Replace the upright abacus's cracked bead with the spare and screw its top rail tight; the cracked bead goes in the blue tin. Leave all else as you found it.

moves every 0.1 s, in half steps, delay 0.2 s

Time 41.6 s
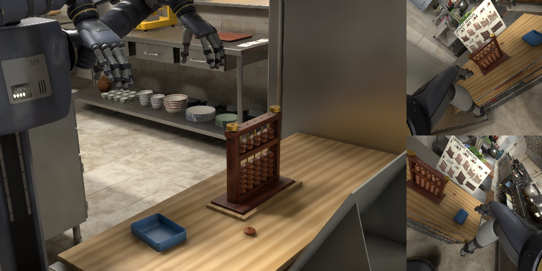C519 R441570539500600500571500430096t515488623i521606624m504606625r487607622l472604602e371531495 L490576612500600500429500570096t515512623i521394624m504394625r487393622l472396602e447542704

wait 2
Li501500500r500511501l500502501
Li502500500m501500500r500542494l502524507
Lm502500500r502564467l506554496
Lr503552448l507562468
Li501500500r502525456l504538454
Ll502512462
Lr500500495l500500484
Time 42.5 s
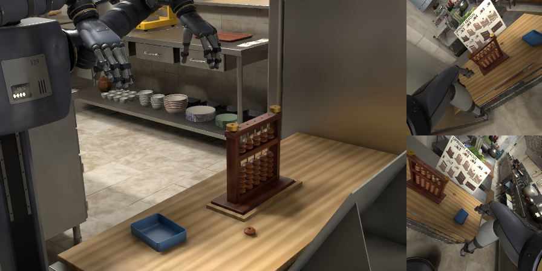C519 R441570539500600500571500430096t515488623i521606624m504606625r487607622l472604602e371531495 L490576612500600500429500570096t515512623i523394624m506394625r489457592l477449598e447542704

Lr500499495l501500495
hold
Ri501500500r500489501l500498501
Ri502500500m501500500r500458494l502476507 Ll500500499
Rm502500500r502436467l506446496
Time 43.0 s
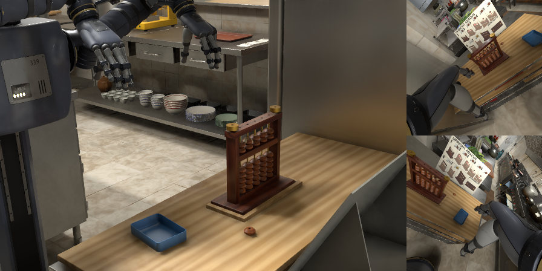C519 R441570539500600500571500430096t515488623i521606624m504606625r487607622l472604602e371531495 L490576612500600500429500570096t515512623i524395624m506394625r490460567l479461560e447542704

Rm502500500r503448447l507438468
Ri501500500r502475456l504462454
Rl502488462
Rl500500484
Rr500501495l501500495
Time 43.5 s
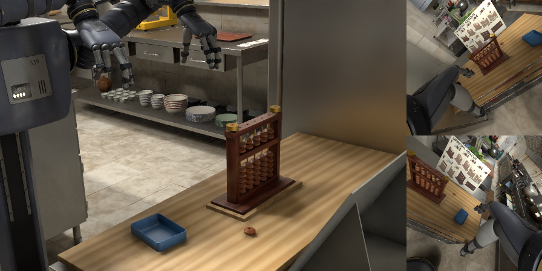C519 R441570539500600500571500430096t515488623i523606624m506606625r490539575l478538577e371531495 L490576612500600500429500570096t515512623i524395624m506394625r490460566l479461560e447542704

hold
R498502504504500500500
R498506510512502498500l500500499e496502496
R499510518518504497500e494502494
R495514526526506497500e492504492
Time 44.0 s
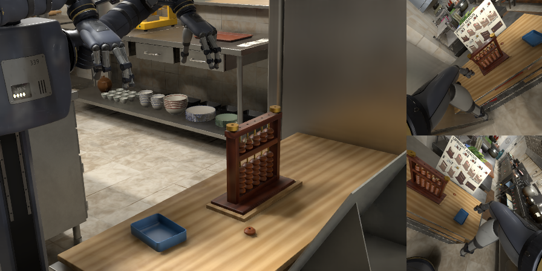C519 R441570539500600501571501430096t515488623i524605624m506606625r490540567l479539560e371532495 L490577612500600500429500570096t515512623i524395624m506394625r490460566l479461560e447542704

R493516534534508497500e490510488
R491516540540510499500e486510486
R488514548548514498500e483510485
R484510557556518500500e479510483
R482504563564522504500e479516481
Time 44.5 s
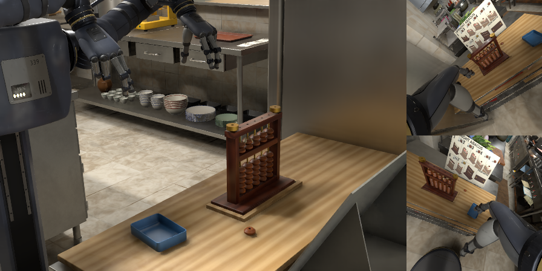C519 R440573547503597523568516428096t515488623i524605624m506606625r490540566l479539560e368533493 L490577612500600500429500570096t515512623i524395624m506394625r490460566l479461560e447542704

R480496565570528508500e477516481
R478486567576532511500e473516479
R476474567583538519500e469520477
R476460563589542527500e469522477
R480448553593546533500e465522477
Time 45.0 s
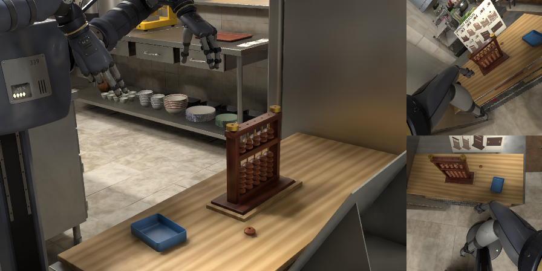C519 R435572567511564576548564440096t515488623i524605624m506606625r490540566l479539560e362537488 L490577612500600500429500570096t515512623i524395624m506394625r490460566l479461560e447542704

R485440541597550541500e463524477
R489434526602552551500e461528477
R496428508606554558500e459528477
R506426488608554564500e459530479
R515430465610552568500e459532481
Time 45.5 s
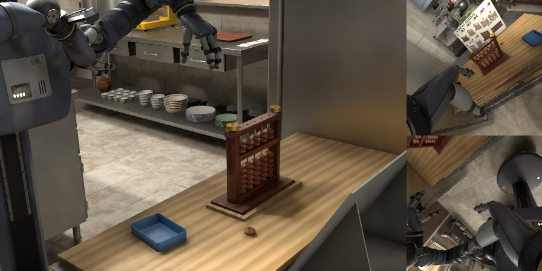C519 R431557581538502592507600496096t515488623i524605624m506606625r490540566l479539560e353542482 L490577612500600500429500570096t515512623i524395624m506394625r490460566l479461560e447542704

R524438445612550568500e459530483
R533446425614548566500e461530485
R541454405614548560500
R544464386610550554500
R546476368606554546500
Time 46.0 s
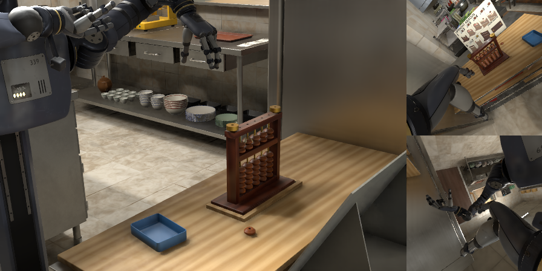C519 R438536568590473533477535591096t515488623i524605624m506606625r490540566l479539560e342548477 L490576612500600500429500570096t515512623i524395624m506394625r490460566l479461560e447542704

R543488354599556541500
R535498347591558535500e484518497
R525510343583560531500
R511524344577562529500
R497534350571562528500e492510498
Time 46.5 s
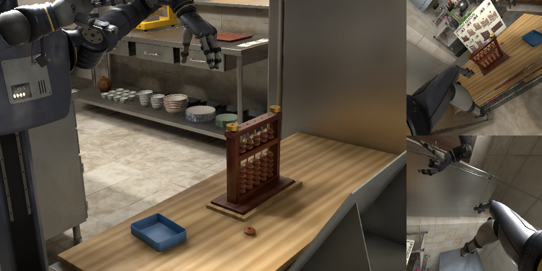C519 R450532530596515475529444578096t515488623i524605624m506606625r490540566l479539560e335553475 L490576612500600500429500570096t515512623i524395624m506394625r490460566l479461560e447542704

R483544364565558528500e496514498
R470554383561554530500e494510498
R461556399557550530500e492506498
R451558418551546530500e496504500
R446558436547542532500e498502500
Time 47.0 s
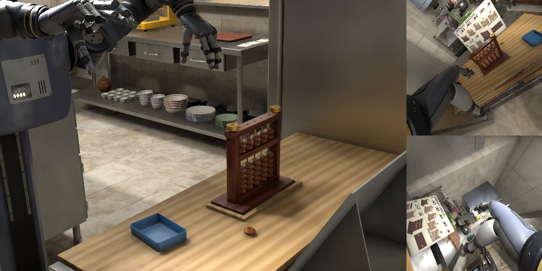C519 R448545492564563456572431505096t515488623i524605624m506606625r490540566l479539560e332556475 L490576612500600500429500570096t515512623i524395624m506394625r490460566l479461560e447542704

R444554454543538531500e498502500
R447548468539532529500e500502500
R447542478537528527500e500502500
R449534486533524525500e498500500
R454528494527520523500e500500500
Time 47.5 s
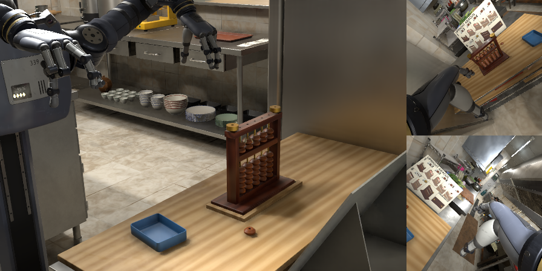C519 R433561476527593474579463451096t515488623i524605624m506606625r490540566l479539560e330557474 L490577612500600500429500570096t515512623i524395624m506394625r490460566l479461560e447542704

R460522497523516519500e500502500
R466518499519512517500e500502500
R474512499514508514500
R480508501510506510500
R488504502506504506500
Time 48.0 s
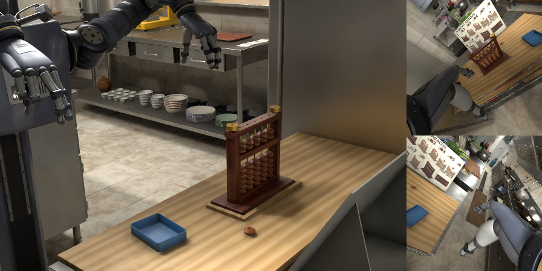C519 R420569475505600495573493432096t515488623i524605624m506606625r490540566l479539560e329558474 L490577612500600500429500570096t515512623i524395624m506394625r490460566l479461560e447542704

hold
R500500500
hold
hold
hold
hold
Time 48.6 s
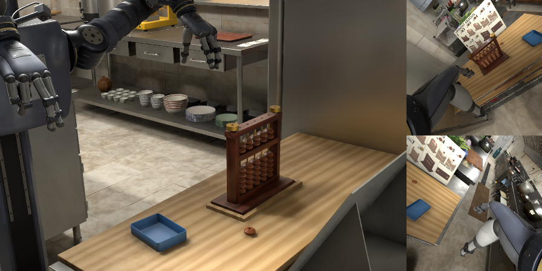C519 R417570475500600500571500430096t515488623i524605624m506606625r490540566l479539560e329558474 L490577612500600500429500570096t515512623i524395624m506394625r490460566l479461560e447542704

L504500498498500502500
L508502496496498502500e514520500
L514506492492496504500e524536497
L518510487490496506500e532544491
L521512481490496508500e541554485
L523512471490496510500e551558474
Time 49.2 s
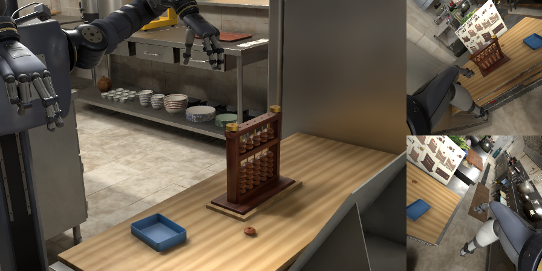C519 R417570475500600500571500430096t515488623i524605624m506606625r490540566l479539560e329558474 L492577610497600496427501569096t515512623i524395624m506394625r490460566l479461560e450547704

L523514459490498510500e559564464
L520516447492498510500e564562452
L516512437494500510500
L511508426496502508500e569548426
Re498500500 L507504416500502506500e565536414
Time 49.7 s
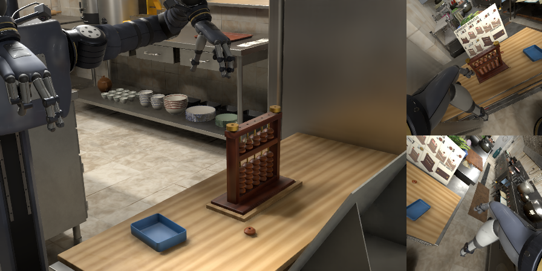C519 R417570475500600500571500430096t515488623i524605624m506606625r490540566l479539560e329558474 L497581599488598487426500567096t515512623i524395624m506394625r490460566l479461560e464562696

L501498410502502502500e563520404
L493490406504504498500e555506400
Re498500500 L485482406506504496500e546496394
R498498500 L481478411508504494500e538484397
Re498500500 L477476419510504490500e529474403
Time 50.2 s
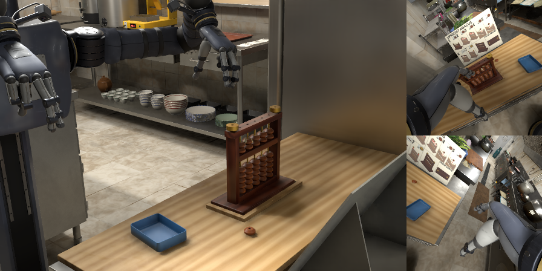C519 R417571475500600500571500430096t515488623i524605624m506606625r490540566l479539560e329558474 L499581578484598488428497569096t515512623i524395624m506394625r490460566l479461560e482570672

L475472427508502486500e519470409
L476472437508500486500e511468422
L478476449508500488500e506468438
L481478461506500488500e500468448
L485482470504500492500
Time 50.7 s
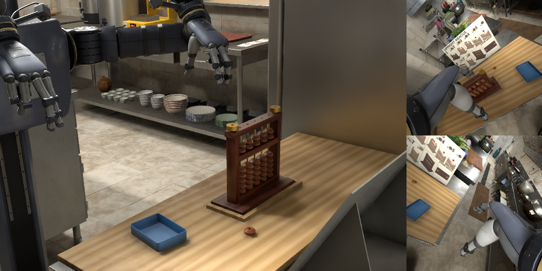C519 R417570475500600500571500430096t515488623i524605624m506606625r490540566l479539560e329557474 L493574556494600497429498570096t515512623i524395624m506394625r490460566l479461560e489564647

L491490482502500494500
L498496494
hold
L500500502
hold
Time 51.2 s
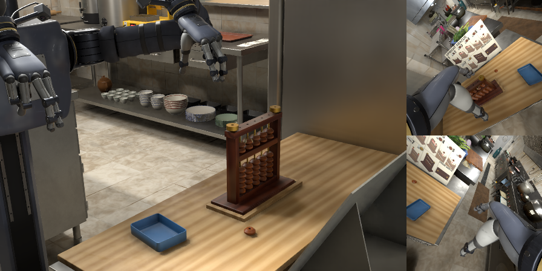C519 R417570475500600500571500430096t515488623i524605624m506606625r490540566l479539560e329558474 L491570550500600500429500570096t515512623i524395624m506394625r490460566l479461560e490559638

hold
B505500506
B517500521
R506502500 B531501540
L512506498500498502500 B542502554
B548503561
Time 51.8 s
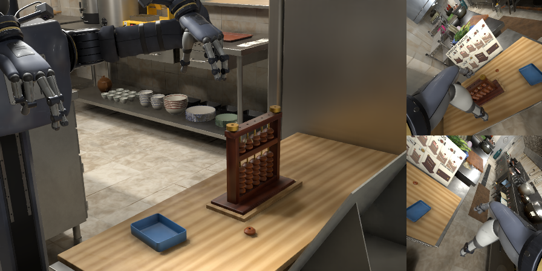C519 R421570475501600500573499432096t515488623i524605624m506606625r490540566l479539560e334558472 L493570552501600500427501569096t515512623i524395624m506394625r490460566l479461560e491559639

B549503561
B544502555
B535501542
B521501526
hold
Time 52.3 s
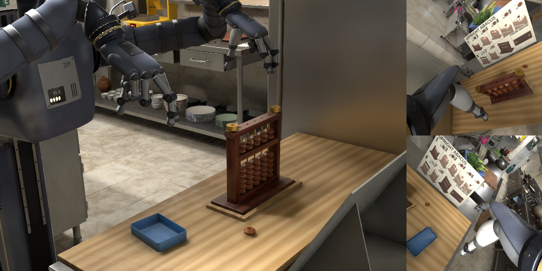C519 R470571477500600500586500449096t515488623i524605624m506606625r490540566l479539560e384558455 L523571568499600500414500551096t515512623i524395624m506394625r490460566l479461560e500559653

R488496500 L490494498
hold
hold
L506504500
hold
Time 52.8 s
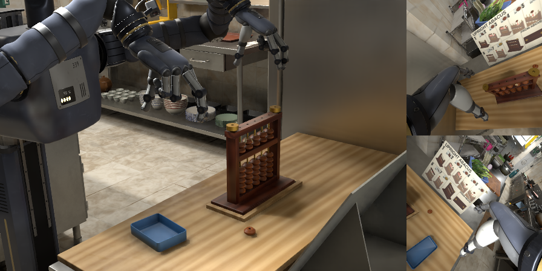C519 R478570479501600500588499453096t515488623i524605624m506606625r490540566l479539560e394558453 L527570571500600500412500547096t515512623i524395624m506394625r490460566l479461560e502559655

R500498502
hold
hold
hold
L506508498500512500500t500494501i500510501m500507500
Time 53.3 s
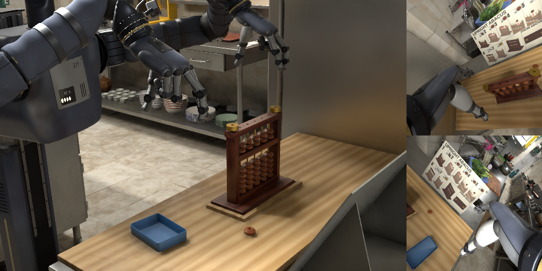C519 R478570479500600500588500453096t515488623i524605624m506606625r490540566l479539560e394558453 L528570571500600500412500547096t515512623i524395624m506394625r490460566l479461560e502559655

R502500504t500504501i500493501m500496500 L510516498500526500500t500488501i500515501m500512500
R509504518500504500500t500512501i500485501m500488500 L512520498500544500500t500488501i500514500m500512500
R519508537500508500500t500511501i500486501m500488500 L512522496500558500500t500487500i500511500m500512500
R534514561500518500500t500513500i500489500m500488500 L514522498498566500500t500488500i500512500m500512500
R547520578500530500500t500512500i500489500m500488500e583480537 L514522498498568500500t500487500i500513500m500512500
